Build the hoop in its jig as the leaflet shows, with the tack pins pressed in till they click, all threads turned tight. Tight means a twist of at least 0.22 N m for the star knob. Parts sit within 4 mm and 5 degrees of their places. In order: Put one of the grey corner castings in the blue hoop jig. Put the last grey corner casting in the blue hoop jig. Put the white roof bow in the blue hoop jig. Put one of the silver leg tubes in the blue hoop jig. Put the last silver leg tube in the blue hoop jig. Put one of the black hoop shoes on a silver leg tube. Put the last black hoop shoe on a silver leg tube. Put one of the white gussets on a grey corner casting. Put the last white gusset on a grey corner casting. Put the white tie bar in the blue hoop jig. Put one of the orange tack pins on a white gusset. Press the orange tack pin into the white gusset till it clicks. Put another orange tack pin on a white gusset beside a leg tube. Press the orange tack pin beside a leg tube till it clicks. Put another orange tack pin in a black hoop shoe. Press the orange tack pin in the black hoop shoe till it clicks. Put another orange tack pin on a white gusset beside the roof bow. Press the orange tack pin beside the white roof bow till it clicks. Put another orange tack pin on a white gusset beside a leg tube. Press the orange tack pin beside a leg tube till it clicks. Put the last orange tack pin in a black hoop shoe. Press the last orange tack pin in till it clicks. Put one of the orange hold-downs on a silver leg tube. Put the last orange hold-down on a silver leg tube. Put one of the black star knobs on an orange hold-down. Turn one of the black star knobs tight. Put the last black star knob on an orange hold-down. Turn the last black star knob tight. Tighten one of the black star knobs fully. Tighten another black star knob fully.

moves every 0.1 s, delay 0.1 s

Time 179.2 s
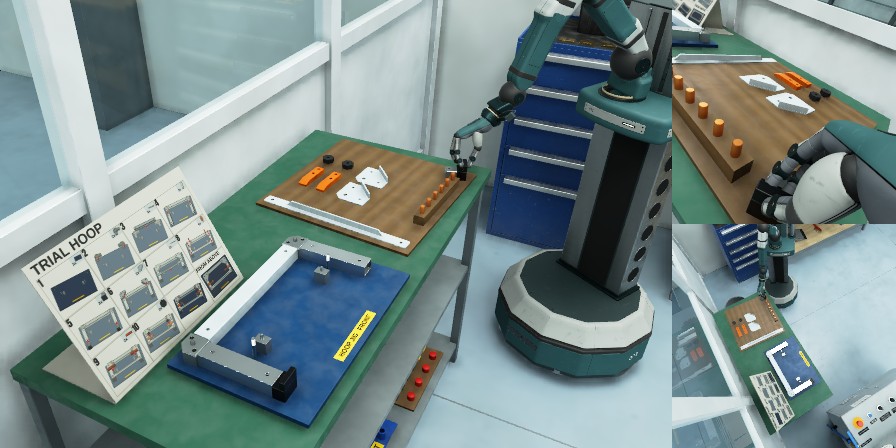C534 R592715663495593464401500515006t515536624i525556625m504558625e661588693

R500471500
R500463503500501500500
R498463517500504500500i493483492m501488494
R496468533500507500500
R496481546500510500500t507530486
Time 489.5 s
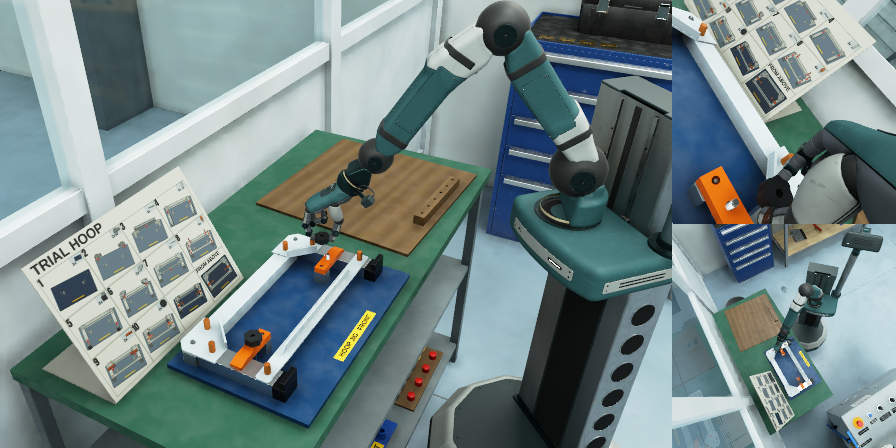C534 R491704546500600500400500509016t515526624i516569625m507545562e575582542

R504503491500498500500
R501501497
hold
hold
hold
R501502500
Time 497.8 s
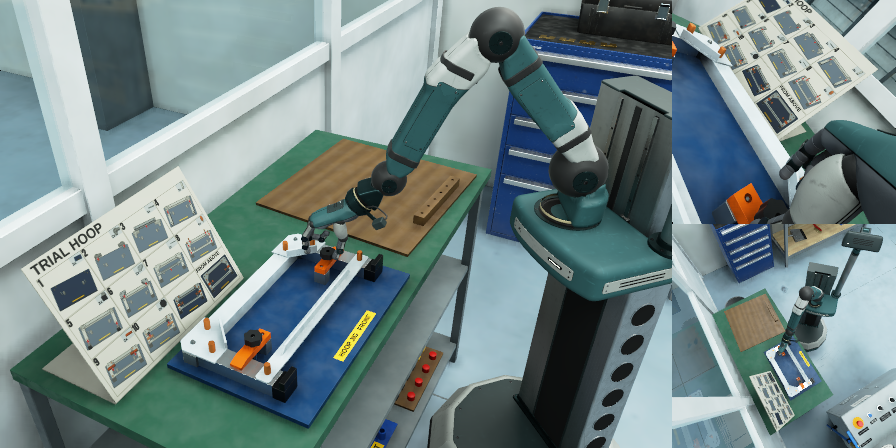C534 R490708539484599501401484504032t518513625i515577625m506544574e572585539

R488500494t498506499
R485500497t498508499
R485500502
R486499507500501500500t496508500
R490500511500502500500t494506500
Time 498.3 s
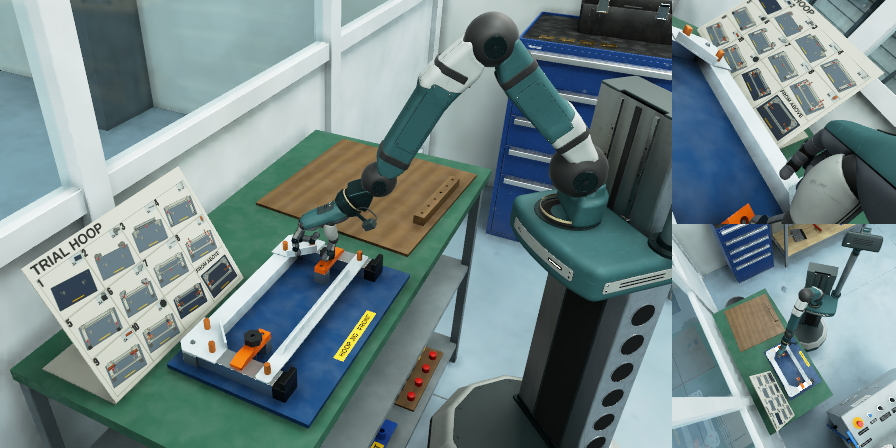C534 R484708538485599500401485503028t520518624i515577625m506544574e569587539

R494500513500502500500t492504500
R498501514500502500500t492500500
R502501514501502500500t493496500
R506501513500502500500t495494500
R510501511500502500500t497492500
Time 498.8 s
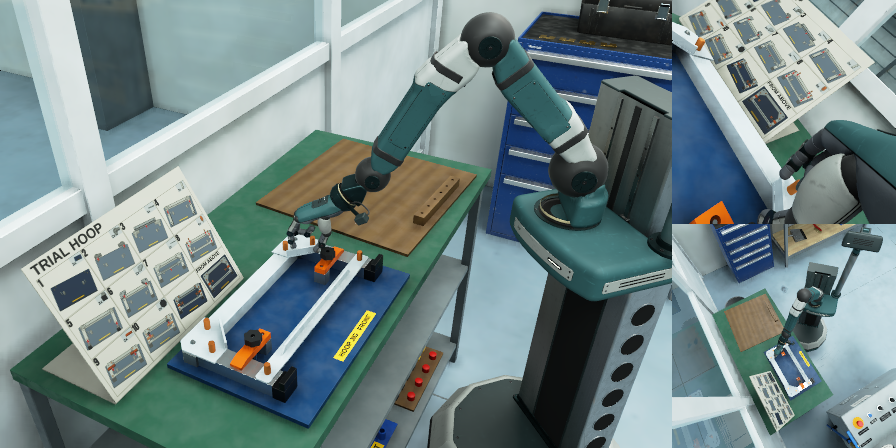C534 R482708544485599501401485507021t513525624i515577625m506544574e568587541

R513501507500502500500t499492500
R515501503t501492501
R515501499500500500500t503491501
R513500495500499500500t504491501
R510501490500498500500t505492501
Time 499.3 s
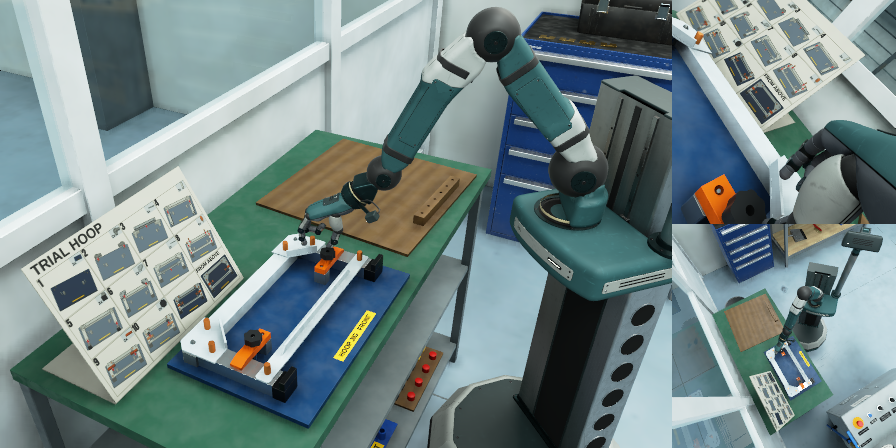C534 R489708546484599501402484509030t509516624i515577625m506544574e571585542

R507500487500497500500t507495501
R503500486500497500500t508498501
R498500486500497500500t507501500
R493500488t502504500
R490500489500498500500t500506500
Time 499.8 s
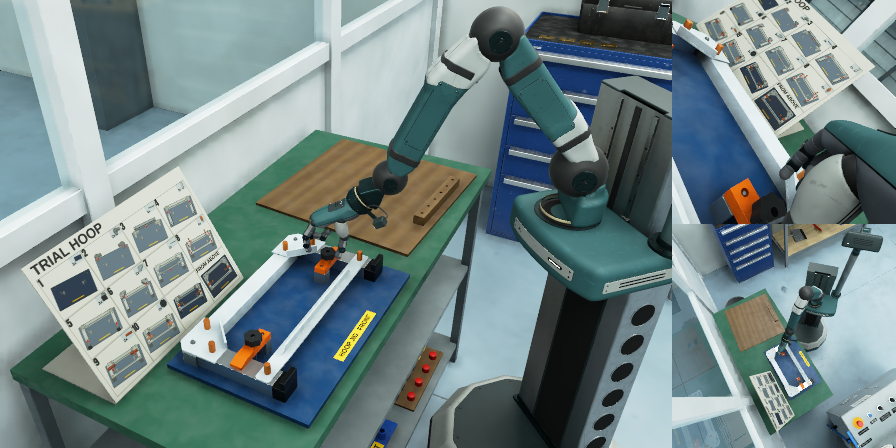C534 R490708539484599501401484504035t518510625i515577625m506544574e572585539

R488500492500498500500t498507500
R486500497t498507499
R486500502t498508499
R486500507500501500500t496509499
R489500510500502500500t494508499
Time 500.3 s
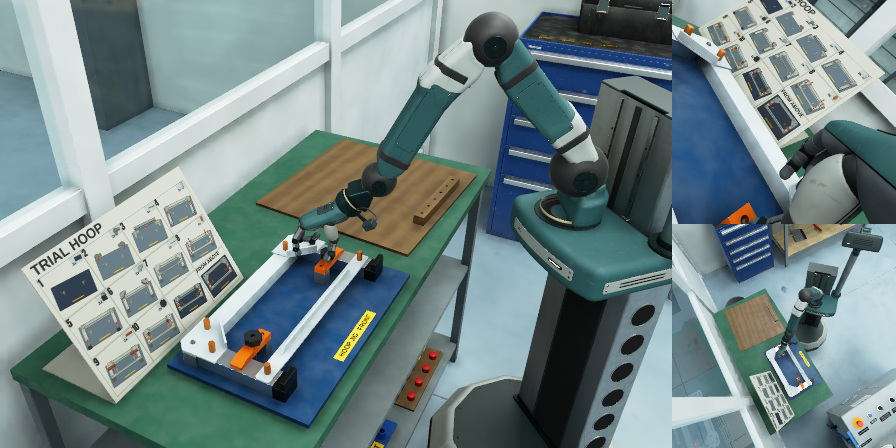C534 R484708538485599501401485503030t521516624i515577625m506544574e569587539

R493500513500503500500t492506499
R498500515500503500500t491502500
R503500515500503500500t492498500
R507501513t494495500
R510501510501502501500t497493500
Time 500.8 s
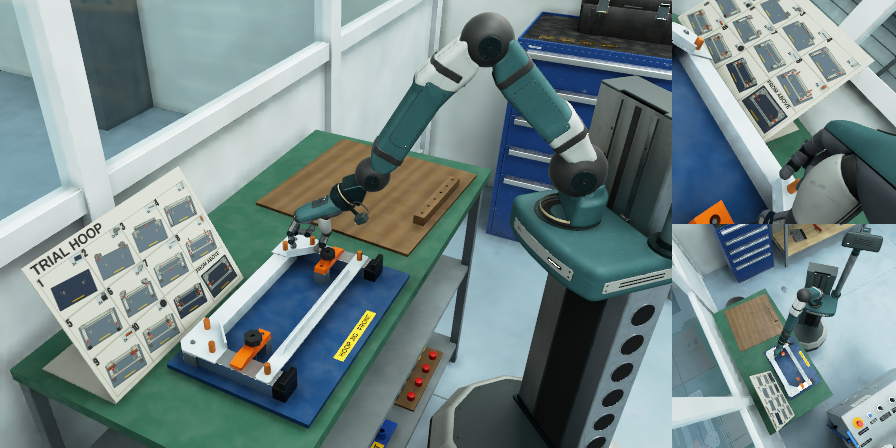C534 R482708544485599501401485508022t512523623i515577625m506544574e568587541

R512500507t499493501
R515501503500501500500t501491501
R515501499t502490501
R514501495500499499500t504491501
R510501491500498499500t505492501
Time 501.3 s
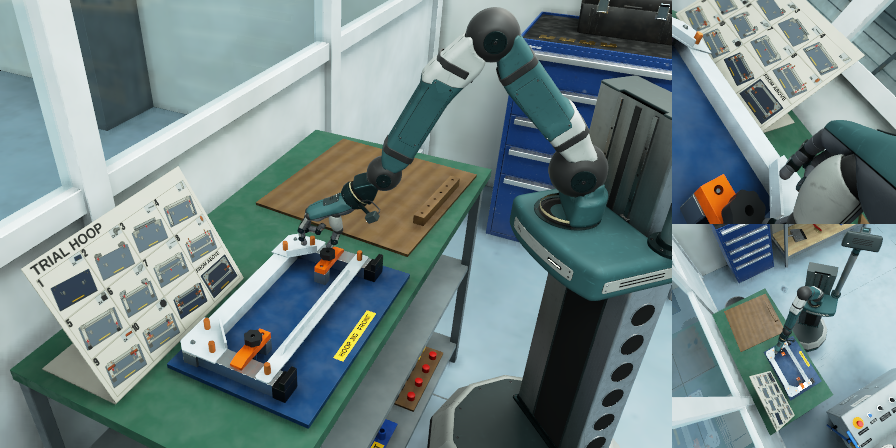C534 R488708546484599501402484509028t510518624i515577625m506544574e571586542

R507500487500498500500t506495501
R503500485500497500500t507498501
R498500485500497500500t507501501
R493500488500498500500t503504500
R490500489500498500500t501505500
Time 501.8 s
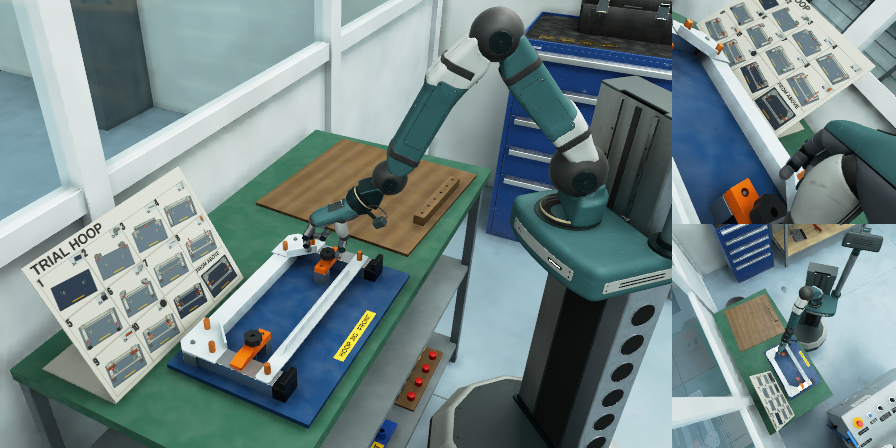C534 R490708539485599501401485504036t517510625i515577625m506544574e571585539

R488500492t500507499
R486500497t499507499
R486500502t498509499
R486500506500501501500t497509499
R489500510500502500500t495508499
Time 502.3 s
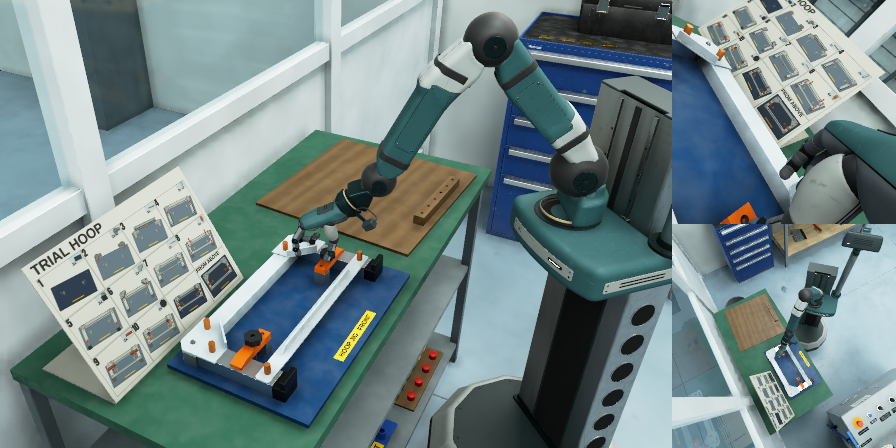C534 R484708538484599500401484503030t521516624i515577625m506544574e569587539

R493500514500502500500t493506499
R497500512500502500500t492502500
Rt492498500
Rt494496501
Rt497494501
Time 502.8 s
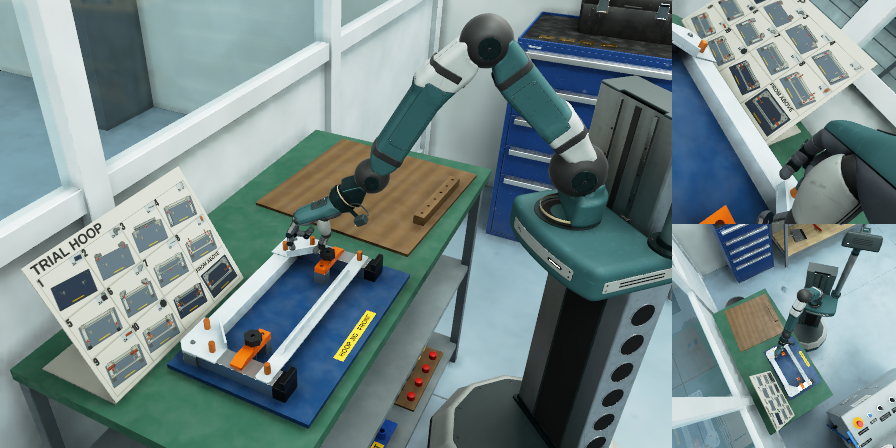C534 R481708542485599501401485506023t513523623i515577625m506544574e568588541

Rt499493501
R502501504t500492501
R504501509500502500500t500492501
R507501512t500491501
R511501511500502500500t500490500
R514501507t501489500
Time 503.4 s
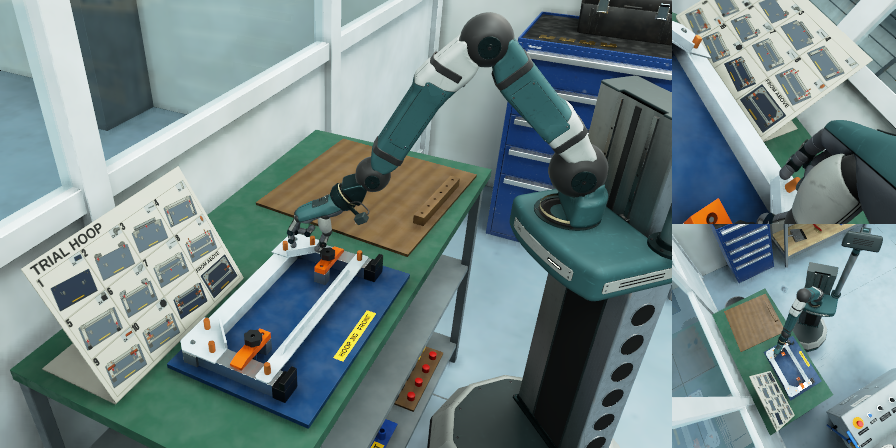C534 R483708545484599501402484508025t513521624i515577625m506544574e569587542

R515501502500501500500t502489500
R515501498t503489501
R514501494500499500500t505491501
R511501491t506494501
R507500488500498500500t507498500
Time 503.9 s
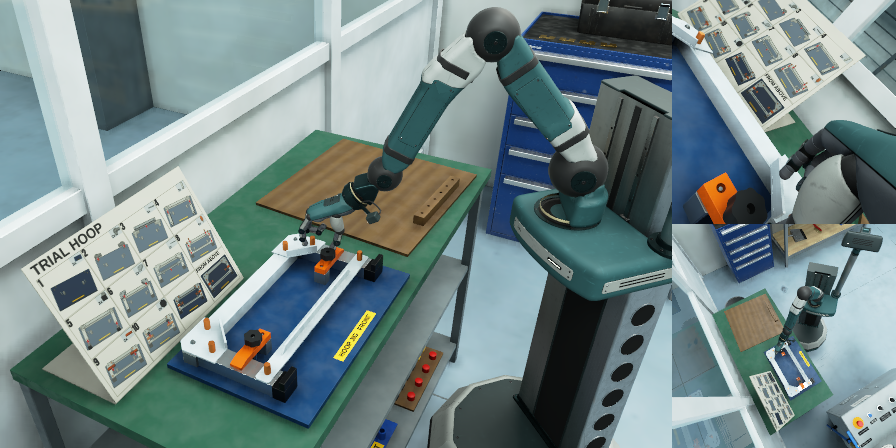C534 R490708545484599502402484508036t512510625i515577625m506544574e571585542

R502500486500497499500t504502500
R498500486500497500500t503504500
R494500487500497500500t500505500
R491500489t499506500
R488500492t498507500
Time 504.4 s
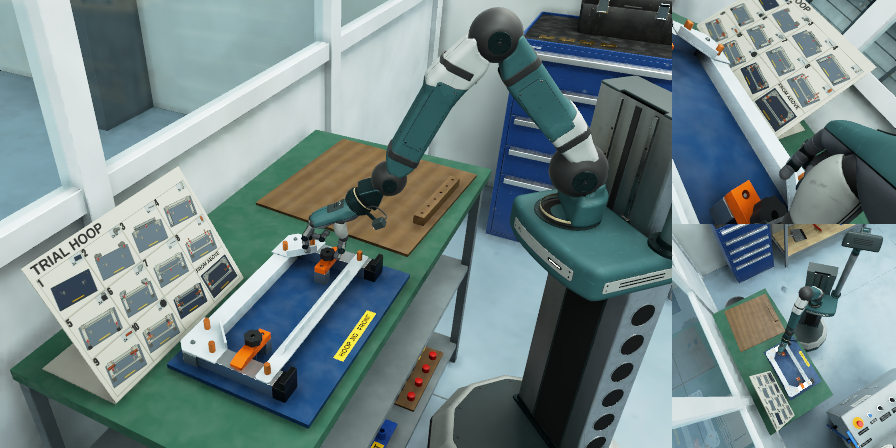C534 R490708539485599501401485503036t517509625i515577625m506544574e571585539

R485500497t498509499
R485500502t497509499
R486499507t496511499
R488500510500502501500t494511499
R491500514500502501500t491512499
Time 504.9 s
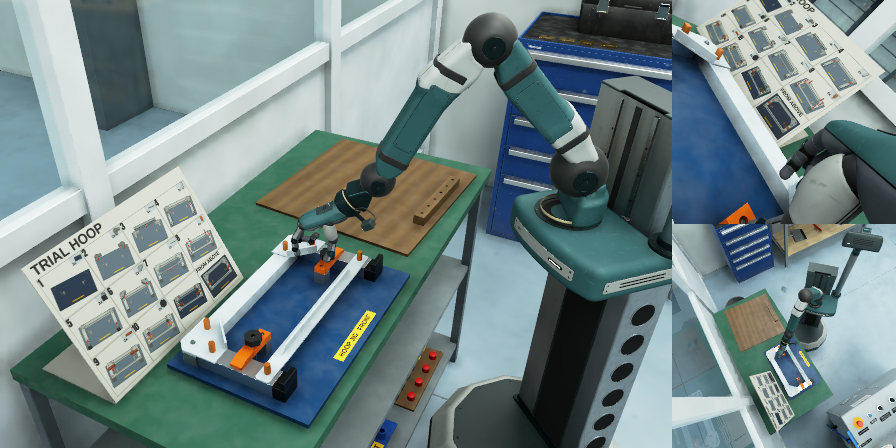C534 R484708538485599501401485504034t523512625i515577625m506544574e568587539

R494500513500502500500t489512499
Rt484510499
Rt489502499
Rt498495500
Rt502493501
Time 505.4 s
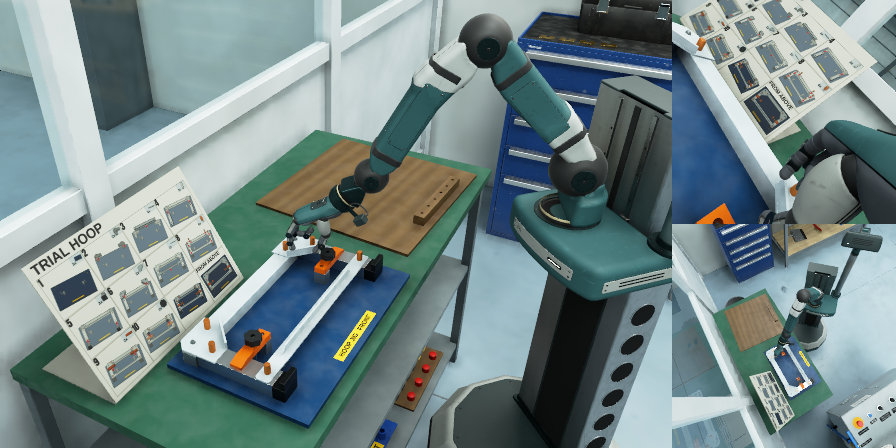C534 R481708542485599501401485507021t511524623i515577625m506544574e568588541

R501500503t504493501
R504500507500501500500t504493501
R508500510500502500500t504493501
R512500510500502500500t502491501
R514501507t500489501
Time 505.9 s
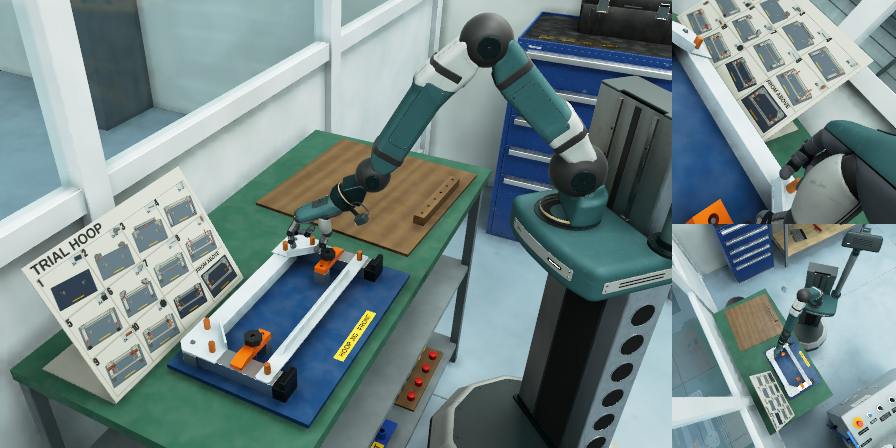C534 R482708544484599501402484508023t516523624i515577625m506544574e568587542

R516502504500501499500t498486501
R518502500500500499500t496480502
R519502495500499499500t495475502
R518501489500498499500t493468503
R516500485500497498500t493461503
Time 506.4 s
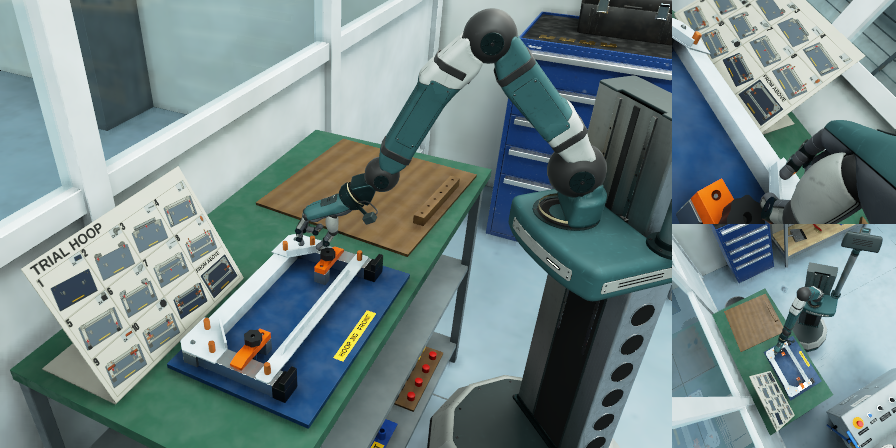C534 R487708546483599501402483509007t518539620i515577625m506544574e570586542

R514499482500496498500t495454503
R511499481500496498500t499448502
R508500482500497498500t502445501
R504501485499498498500t508445499
R501504490499499497500t514451498
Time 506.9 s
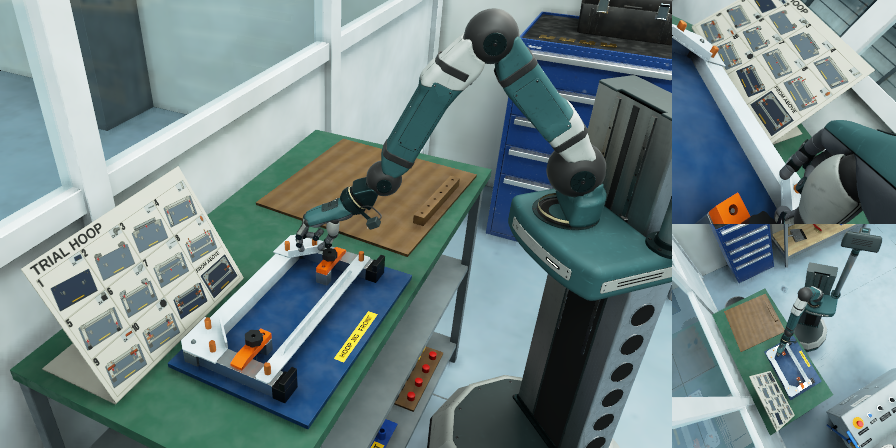C534 R486707539482598501402482503015t501531621i515577625m506544574e571585539

R491510497t515467496
R494511499t518474497
R500511499t524482498
Rt522490499
R504510498t525493499
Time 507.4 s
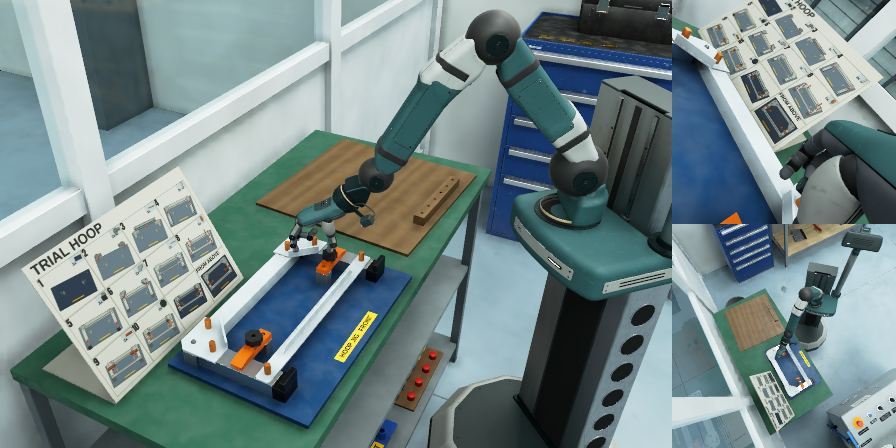C534 R484706537485599501401485501045t502501622i515578625m506544574e570586539

Rt522497500
Rt521501500
Rt522503501
Rt522504501
R501504499t523505501
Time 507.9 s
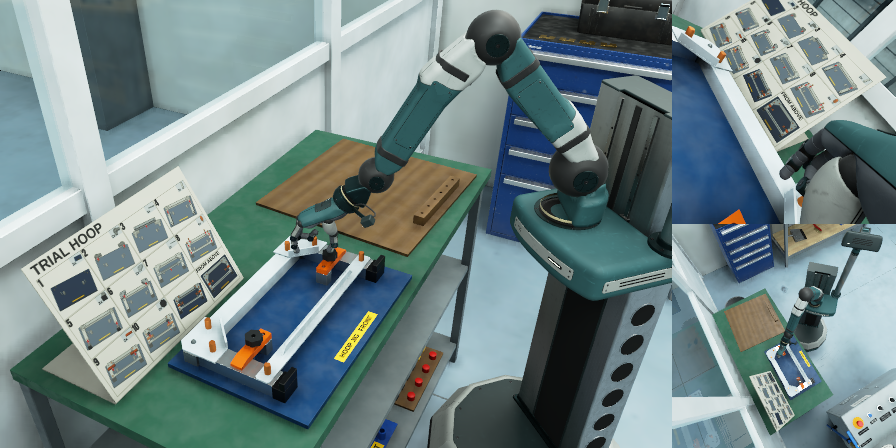C534 R484706537486599502401486500042t501504621i515578625m506544574e570586539

R500499499t522505502
R499494499t521506502
R499490499t520508502
R500490500t520508501
R500496504t500505501
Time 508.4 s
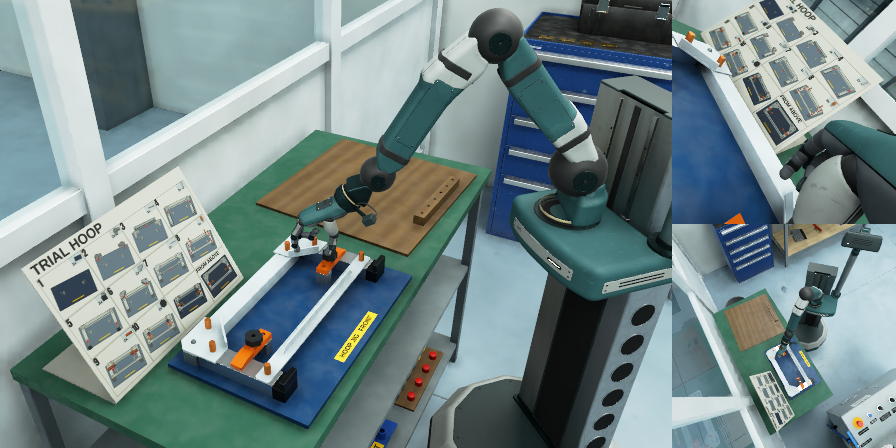C534 R485704536485599501401485501035t518511623i515578625m506544574e572585538

Rt495503501
hold
R500500501
hold
hold
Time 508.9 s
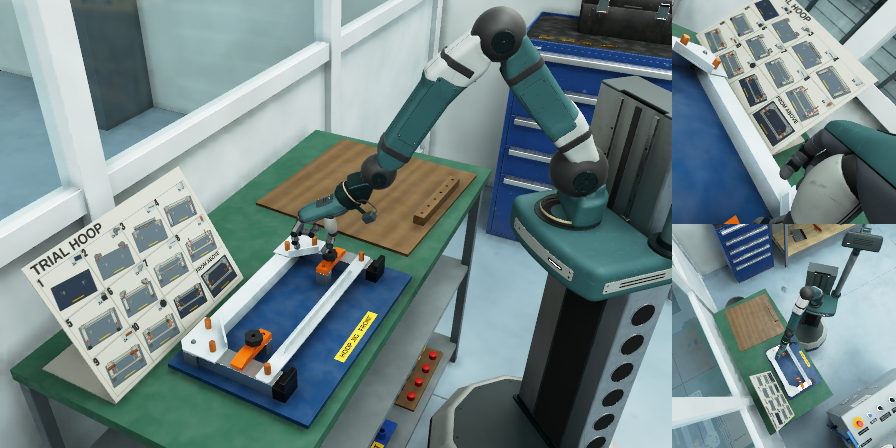C534 R485703537485599500401485502030t516516624i515578625m506544574e572584539

R500500501
hold
R500500501500500500500
hold
hold
R503501501505495500500i501499500
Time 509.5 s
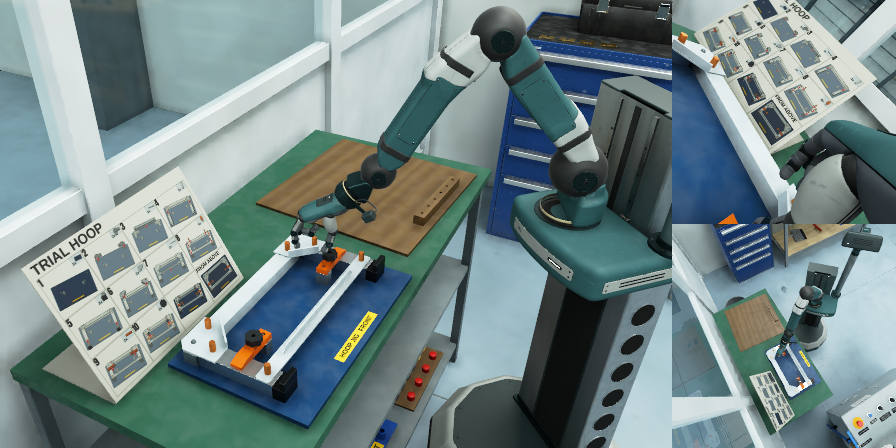C534 R485703538485599501401485503030t516516624i515578625m506544574e572584539

R506501501510490500500t500506500i501494500m500500499
R508501501512488501500t500503500i501497500
R509501500512488501500t500509499i501492499m500500498
R508501501513487500500t499498500i499502500m500500501
R508501501513487500500m500500501
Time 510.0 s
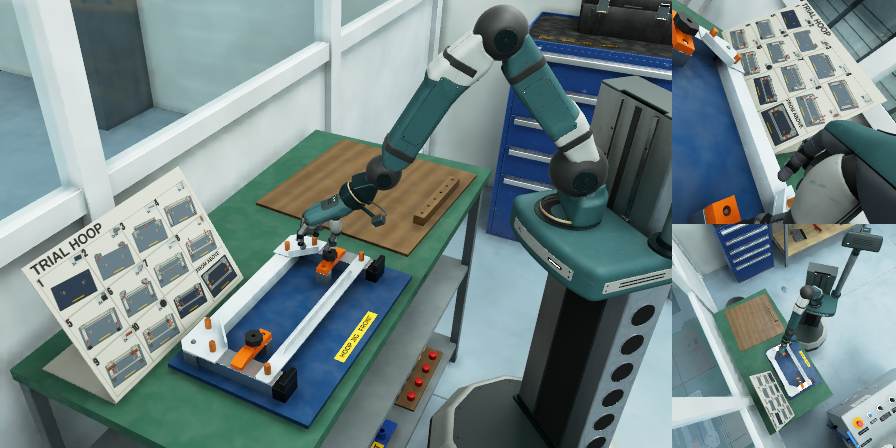C534 R487704539482598513402484485023t516520624i516573625m506544573e574583538

R508501501512488500500i499505501
R508501500512488500500
R509501500513488500500
R508501501513488500500
R509502501512488500500
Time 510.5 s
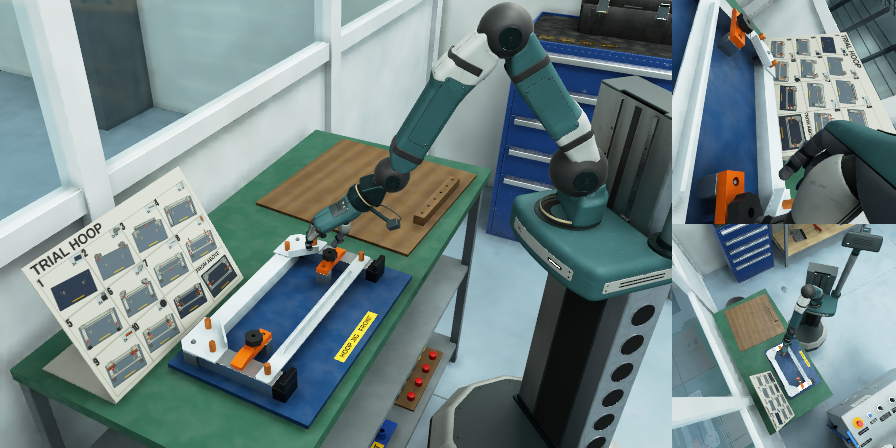C534 R492704540477592531409490460027t515518624i515576625m506544574e575582538

R508502501512488500500
R507506501511489501500
R506511501509492501500
R503515501505495500500
R501515500
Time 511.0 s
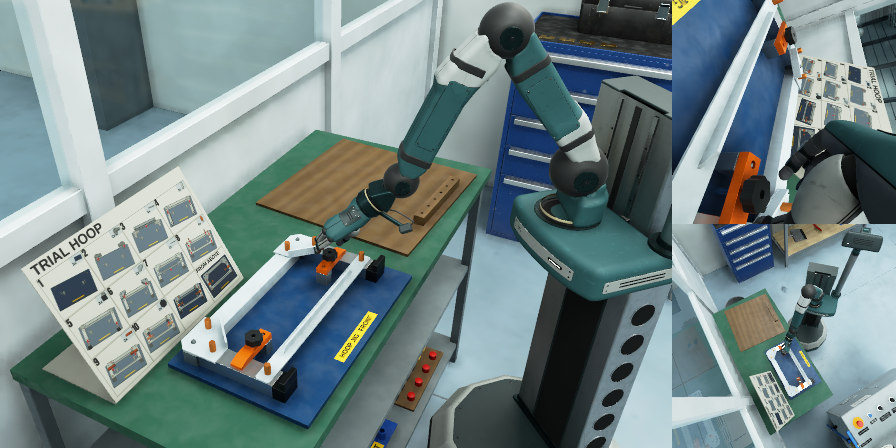C534 R495706541468584544419499442028t515518624i515576625m506544574e575582537

R500509500
hold
R500500500
hold
hold
hold
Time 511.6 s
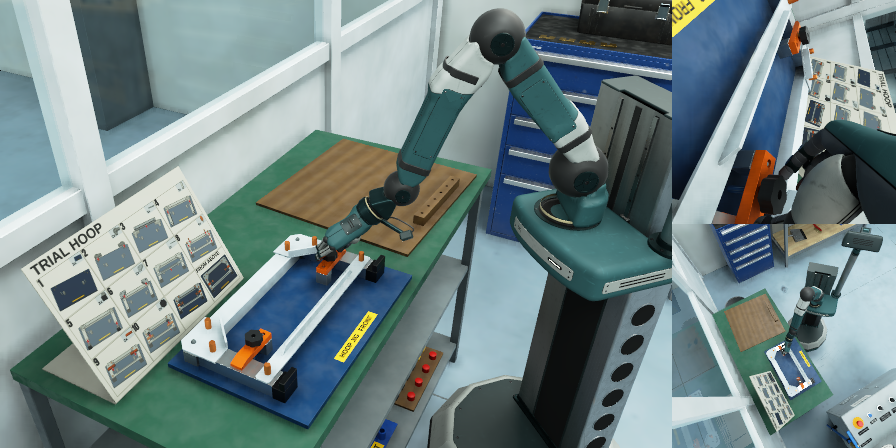C534 R495710541468583544420500441028t515518624i515576625m506544574e572585537

hold
R501500499
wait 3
Rt500505500i500495500
hold
Rt500505500i500494500
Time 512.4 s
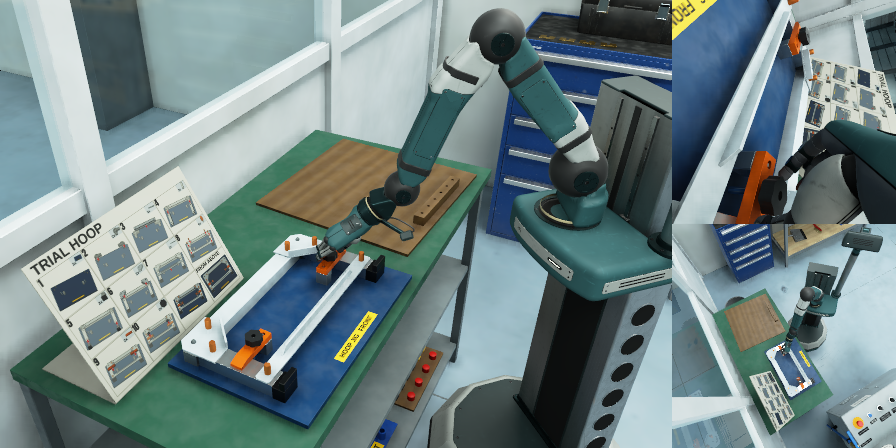C534 R496710540468584544420500441023t515521624i515573626m506544574e572585537

Rt500504500i500494500
Rt500503500i500494500
Rt500503500i500499500
Rt501504499i501493498
R500500500t501515496i502482495m500500498
Rt502526492i504472490m500500497
Rt503529490i505469488m500500497
Rt502529490m500500497
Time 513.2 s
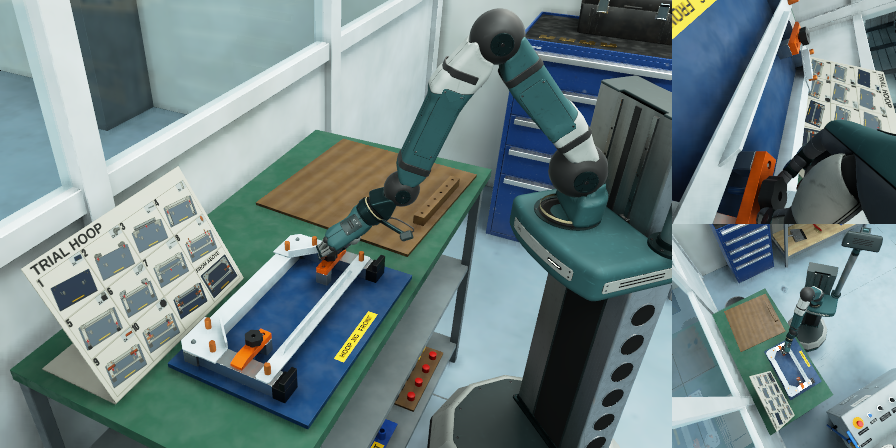C534 R495710540468584544420500441015t515526624i515568625m506544572e572585537

Rm500500497
Rm500500497
Rm500500497
hold
R500500500497503499500m500500497
R499500501493507496500
R498500501490510494500m500500497
R498499501489512494500
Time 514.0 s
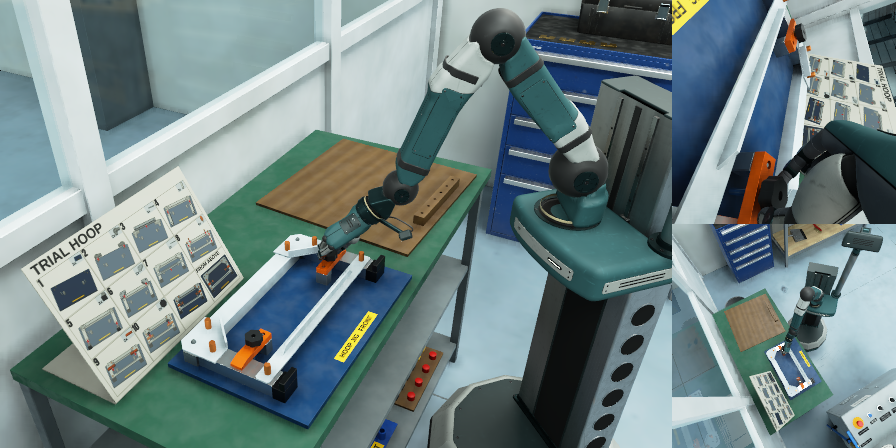C534 R495711540474587541416500446015t514526624i515568625m506544565e572584537

R498499502489513494500
R498499502489513495500t506529490m500501499
R498499503489514495500
R498500504489514496500
R499500504489514497500t509531489i504472489
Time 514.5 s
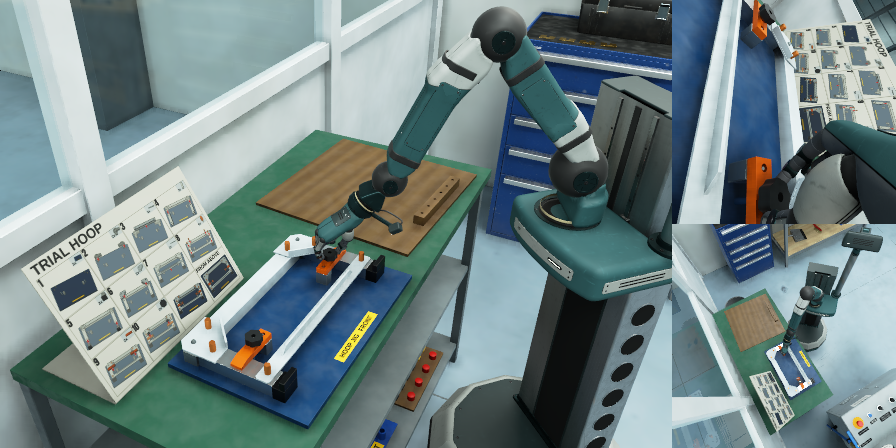C534 R495710540490596527406500467016t510525624i516566625m506545563e572584538

R500499504490514497500
R500500504491513497500t512531489
R500500504492512498500
R500500504494509499500t515530489
hold
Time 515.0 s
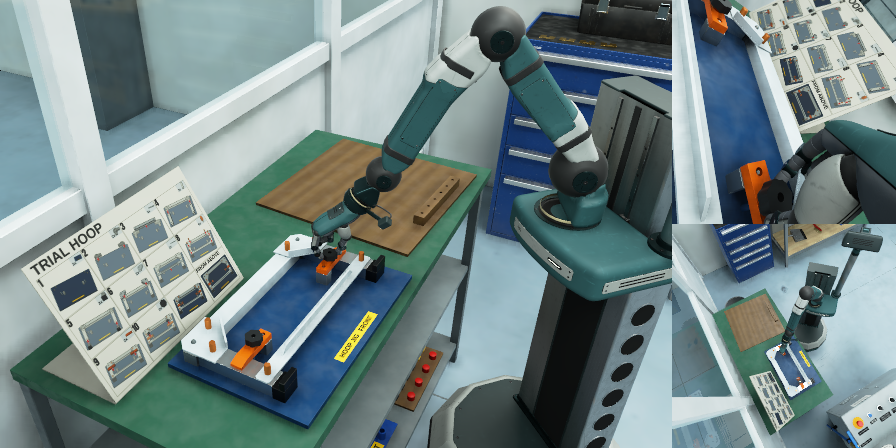C534 R495710540499599512401500489015t507526624i517566625m506545563e572584539

hold
Rt513523493i502479493
Rt504508499i500493499
Rt500499500i500501500
Rt500497500i500503500
Rt500495500i500504500
Rt504490500i499509500m500499505
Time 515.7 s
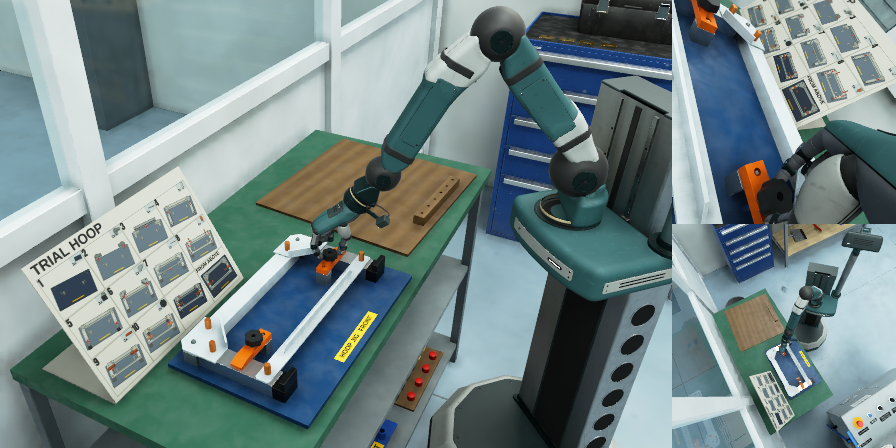C534 R495710540499599510400500490018t507524624i517569625m506545563e572584539

Rt506493501i498511500m500498507
Rt506497501i498506500m500498508
Ri499500500m500500506
Rm500501504
hold
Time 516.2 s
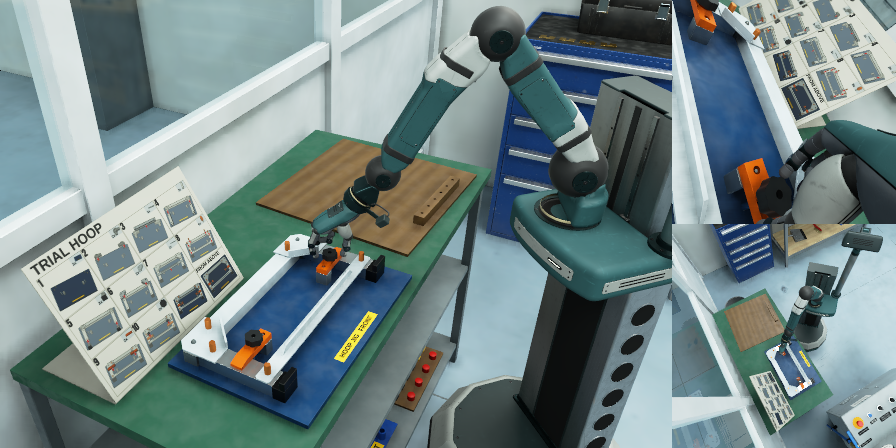C534 R495711541499599510400500491029t514516625i515577625m506543572e572584540

Rt501501500
Rm500500501
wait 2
R501500499504494502500
R501500499509488503500
R502500498511486503500
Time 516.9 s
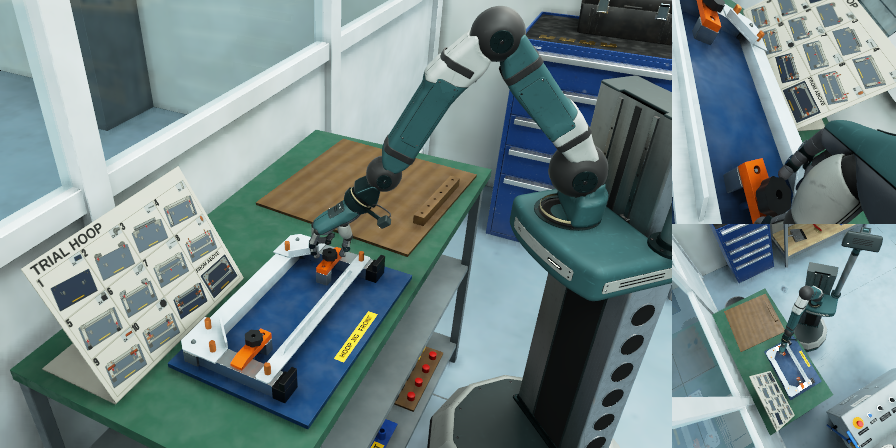C534 R495711541496599516402499483028t515517625i515576625m506544574e572584539

R501500498510486503500
R501501498511487504500
R502501498511486504500
R502501498511487503500
R501501498511487503500
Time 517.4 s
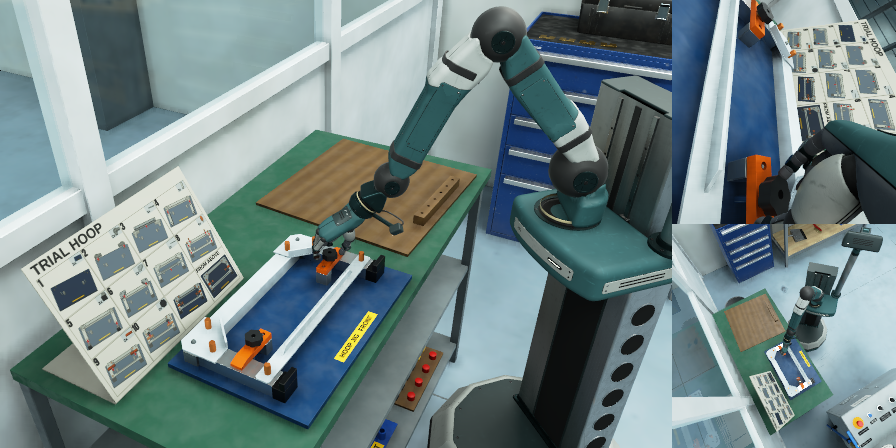C534 R495710541483593532409498459028t515517625i515576625m506544574e572584538

R501501498510489503500
R501501499507492503500
R501500499504495502500
hold
R500500500
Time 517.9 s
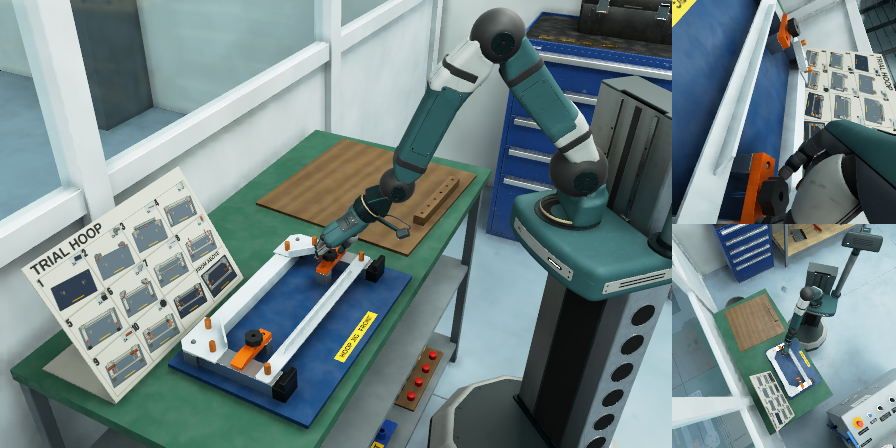C534 R495711540475588540415500447028t515517625i515576625m506544574e572584537

hold
Rt501505500i500496500
hold
Rt500505500i499496500
Rt500505500i500496500
Rt500505500i500496500
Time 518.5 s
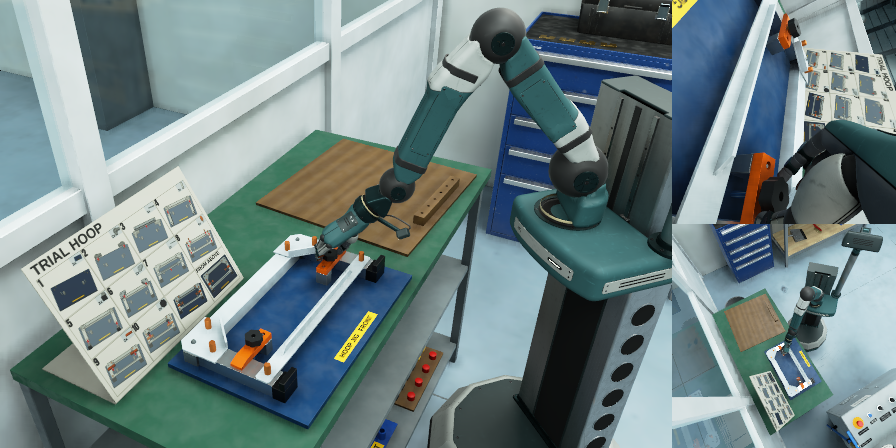C534 R495711540475588540415500447020t515523625i515572625m506544574e572584537

Rt500502500i500495500
Ri499500500
Rt501512497i501489498m500500499
Rt502524492i503479493m500500497
Rt503532488i505470489
Rm500500497
Rt502531489i504471489m500500497
Rm500500497
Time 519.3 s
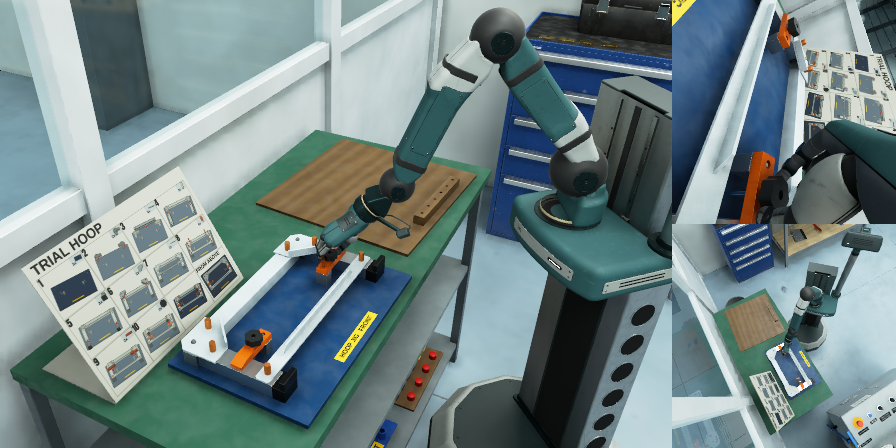C534 R495711541475588540415500447015t517526624i518568625m506544571e572584538

Rm500500497
hold
R500501499499500499500m500500497
R500500499496504497500
R499500500492509495500
R498500500490511494500t502530489i501470488m500500497
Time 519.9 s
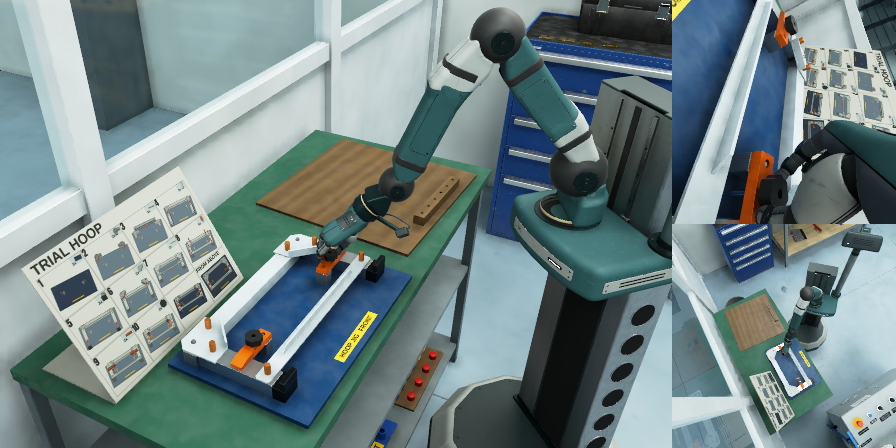C534 R495711541479590537413499451015t516526624i519568625m506544566e572584538

R498500500490512495500
R498500501490513496500
R498500502490513496500t505531489m500501499
R499499502490514496500t507531488i501472489
R499499502490514497500
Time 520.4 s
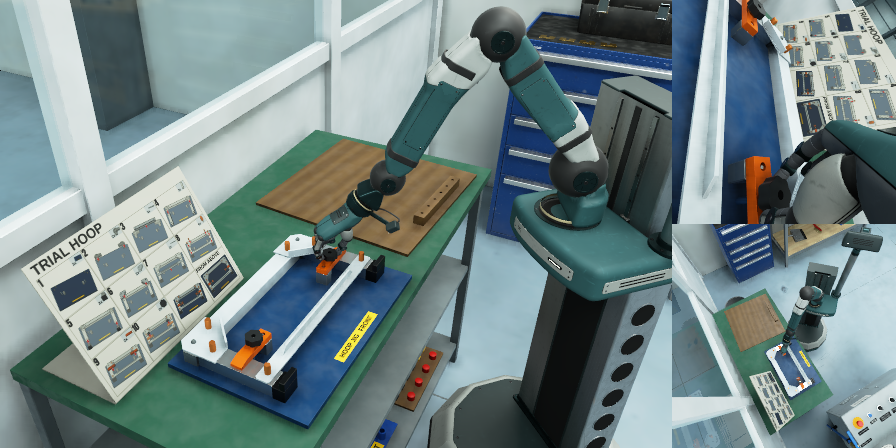C534 R495711541493597523404500472015t511526624i519567625m506544563e572584539

R499499503490514498500t511532488
R499499505490514499500
R499499505492512499500
R500499504494510499500t515532488i505474490
R500499504496506500500
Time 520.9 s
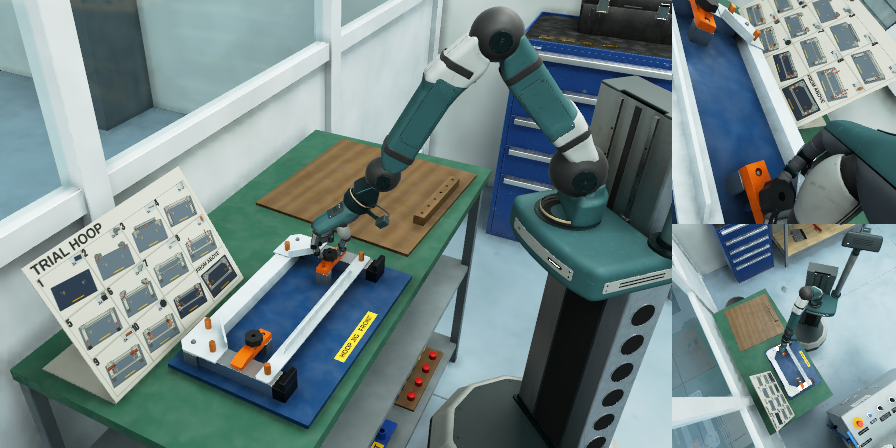C534 R495711540500600508400500494015t508526624i515566625m506545563e572584540

hold
Rt515532488i500473490
hold
Rt512525492i501479492
Rt504509498i503491498
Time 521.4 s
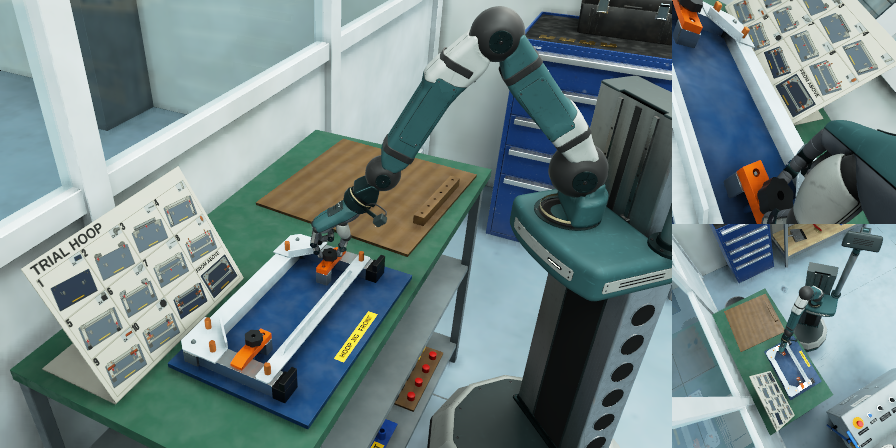C534 R495711541500600505400500498015t510526624i515567625m506545563e572584540

Rt500499500i504500500
Rt500497500i502503500
Rt500496500i501505500
Rt503491500i500510501m500499505
Rt504493500i498509500m500498507
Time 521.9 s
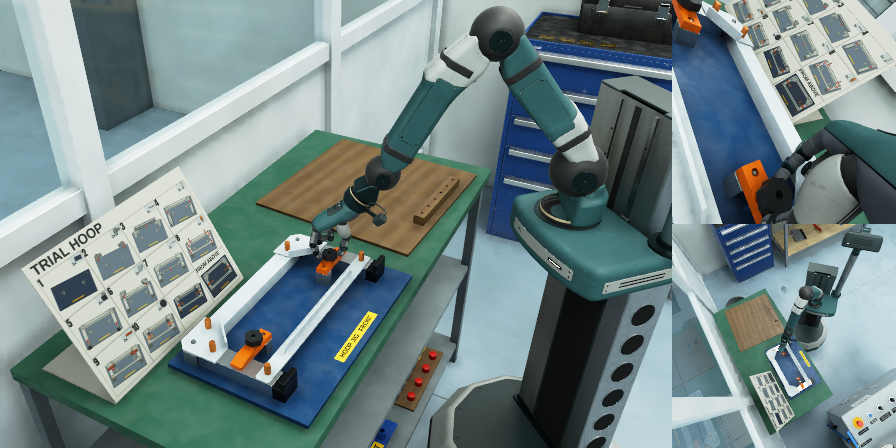C534 R495711541500600505400500498020t510523624i518570625m506545563e572584540

Rt504496500i498503500m500499509
Rt503500500i498499500
Rm500501504
Rm500500503
Ri499500500m500500502
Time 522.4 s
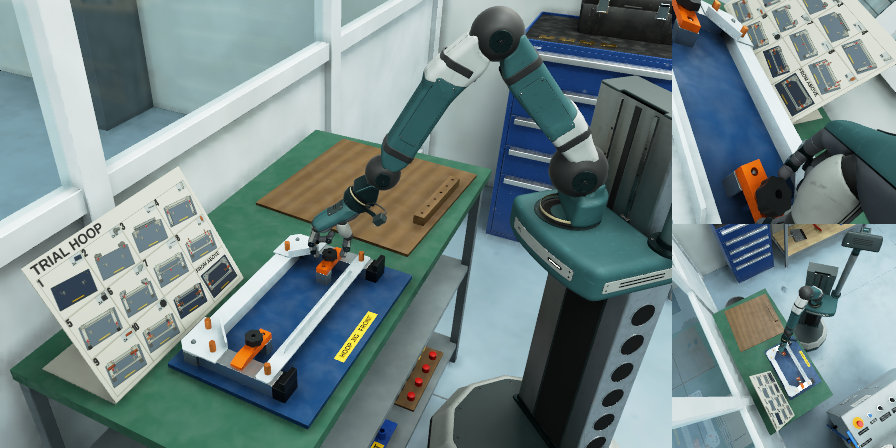C534 R495711541500600505400500498028t515517624i516576626m506543574e572584540

hold
hold
R499493498
R496486495501498500500
R488485487502494500500
R480489477504490501500
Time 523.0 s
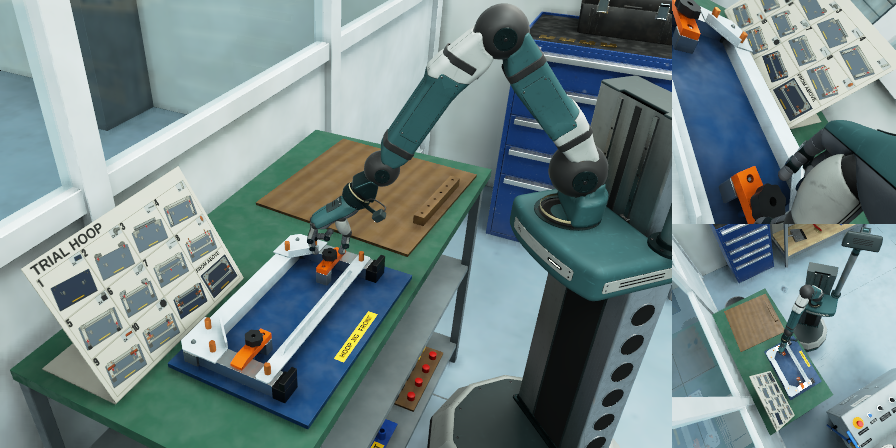C534 R493706539500600507400500494028t515517624i515576626m506543574e574583539

R473494466505486501500
R469498458506483502500
R468500454506482502500
R470500451506483503500
R473500449506483503500
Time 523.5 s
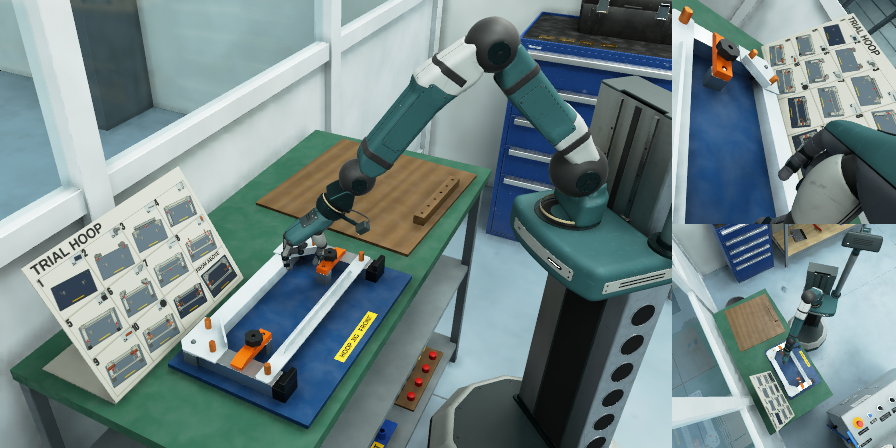C534 R477705518493598516406499466028t515517624i515576626m506543574e567589531

R475500449506483503500
R477500447506483503500
R478500446505484504500
R481500446505484504500
R484500446505485504500
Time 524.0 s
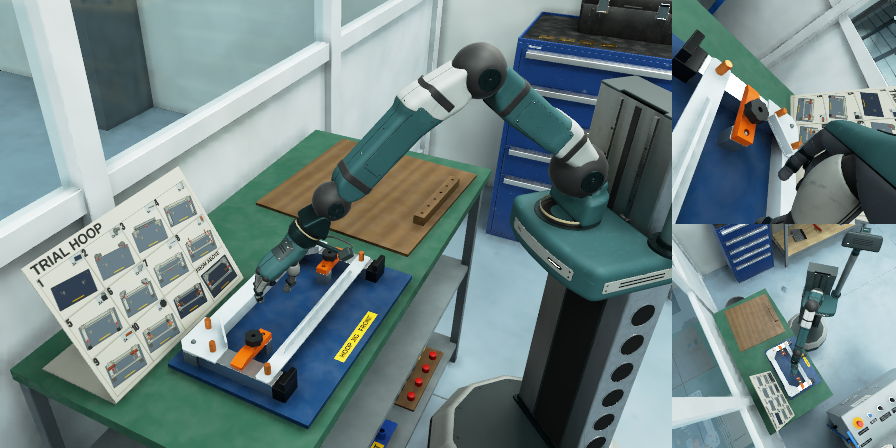C534 R466705495483596522418499442028t515517624i515576626m506543574e562595522

R487500451504487504500
R490500458503489503500
R494500468503491502500
R496500477502494502500
R498500487
